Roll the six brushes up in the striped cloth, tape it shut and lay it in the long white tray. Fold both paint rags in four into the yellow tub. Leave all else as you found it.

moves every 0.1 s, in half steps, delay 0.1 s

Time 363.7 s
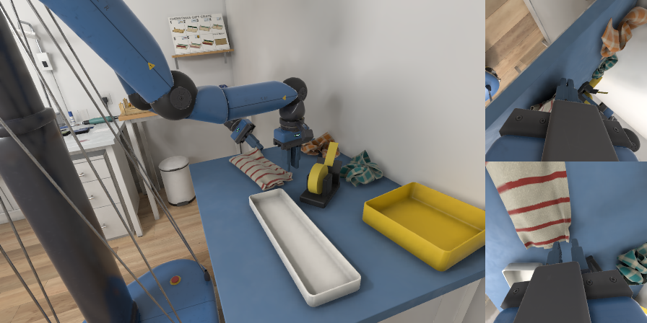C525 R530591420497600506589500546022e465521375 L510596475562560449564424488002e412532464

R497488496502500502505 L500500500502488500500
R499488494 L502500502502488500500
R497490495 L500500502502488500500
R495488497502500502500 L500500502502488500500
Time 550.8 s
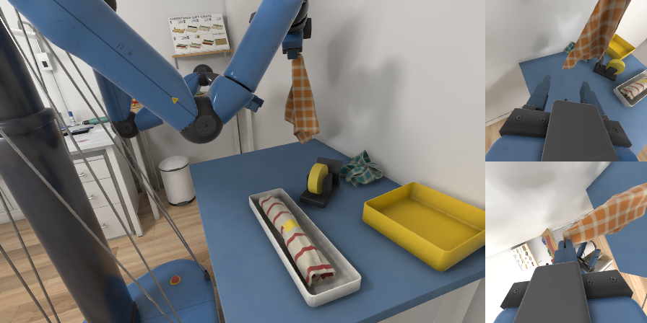C525 R537511443515557581491582443002e477534373 L511552466583550476472500404060e393552453

hold
hold
hold
hold
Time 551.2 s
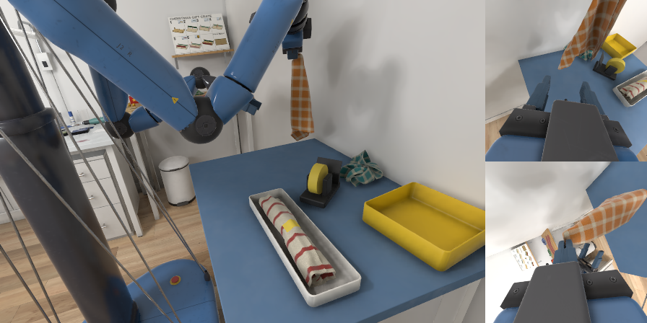C525 R537511443515557581490582443002e477534373 L510553465583550477473500404060e391552452

hold
hold
hold
hold
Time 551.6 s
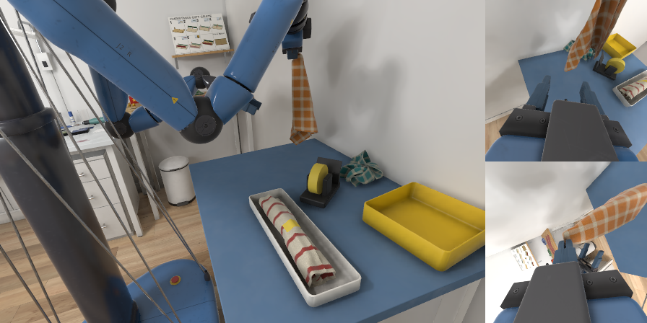C525 R537511443515557581491582443002e477534373 L510553465583550477473500404060e391552452

hold
hold
hold
hold
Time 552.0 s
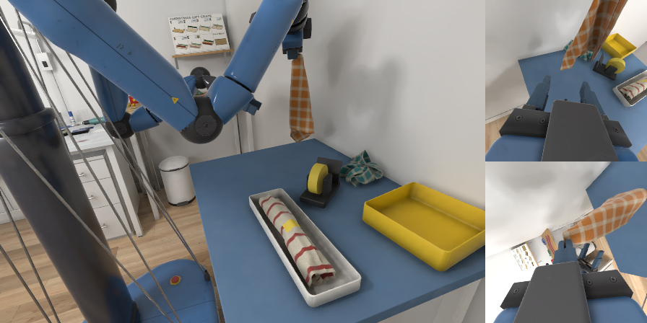C525 R537511443515557581490582443002e477534373 L510553465583550477473500404060e391552452

hold
hold
hold
hold
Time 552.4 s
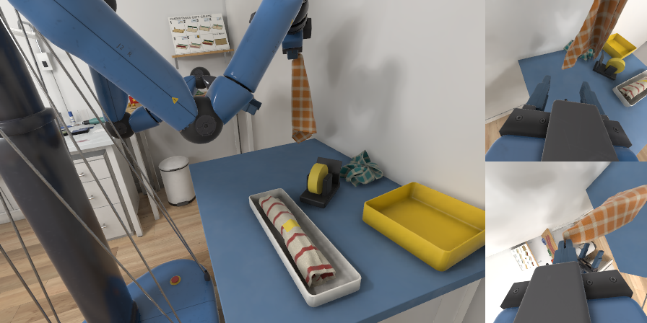C525 R537511443515557581490582443002e477534373 L510553465583550477473500404060e391552452

hold
hold
hold
hold
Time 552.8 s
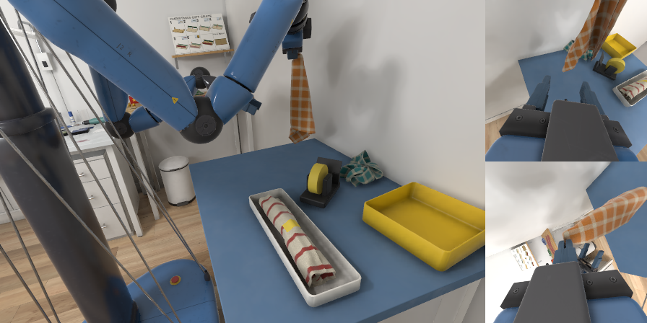C525 R537511443515557581491582443002e477534373 L510553465583550477473500404060e391552452

hold
hold
hold
hold
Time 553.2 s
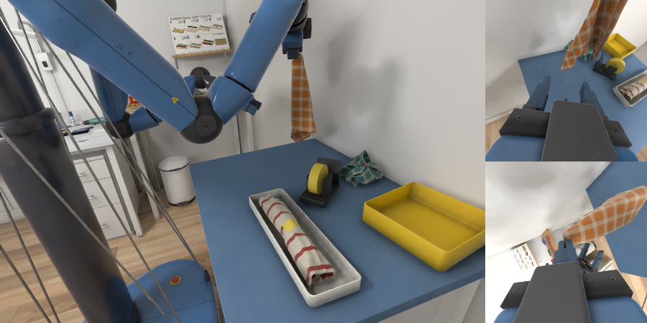C525 R537511443515557581490582443002e477534373 L510553465583550477473500404060e391552452

hold
hold
hold
hold
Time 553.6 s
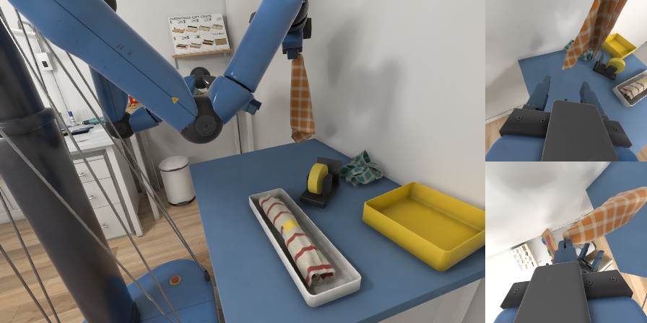C525 R537511443515557581490582443002e477534373 L510553465583550477473500404060e391552452

hold
hold
hold
hold
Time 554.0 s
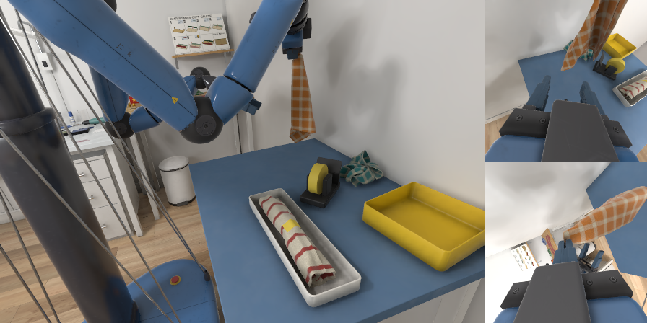C525 R537511443515557581491582443002e477534373 L510553465583550477473500404060e391552452

hold
hold
hold
hold
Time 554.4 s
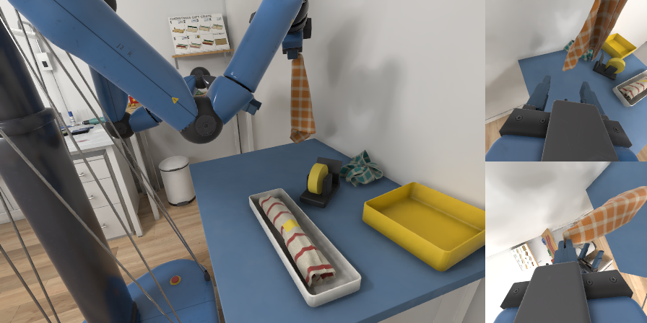C525 R537511443515557581490582443002e477534373 L510553465583550477473500404060e391552452

hold
hold
hold
hold
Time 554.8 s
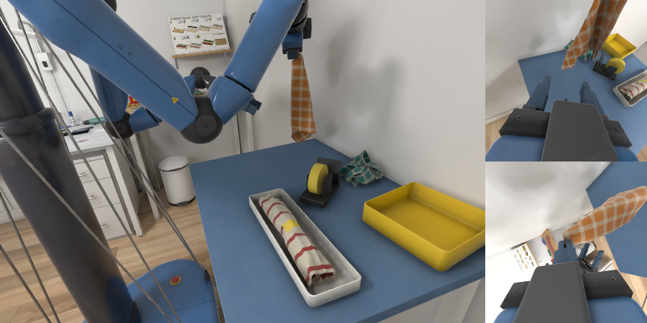C525 R537511443515557581490582443002e477534373 L510553465583550477473500404060e391552452

hold
hold
L505514476496506491496
L513526452492510483491
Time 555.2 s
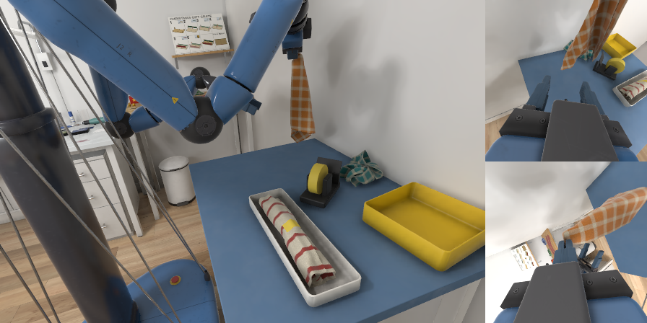C525 R537511443515557581490582443002e477534373 L510553465583550477473500404060e391552452

L517526445492512481500
L518524447492514479486
L517520454492514479500
L516518460494512479496
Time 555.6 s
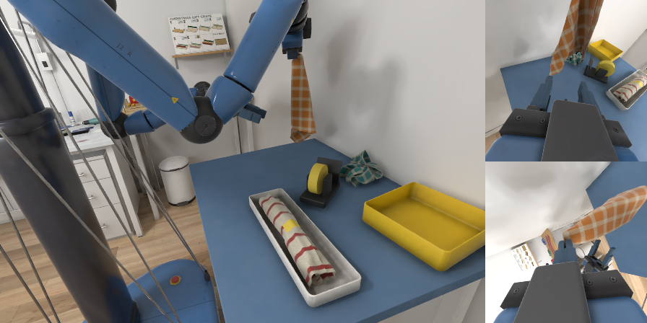C525 R537511443515557581491582443002e477534373 L514558453587537466464499407046e387552452

L517514464494512481500
L516510468492510483500
L517508472493506487500
L520510476496504493497
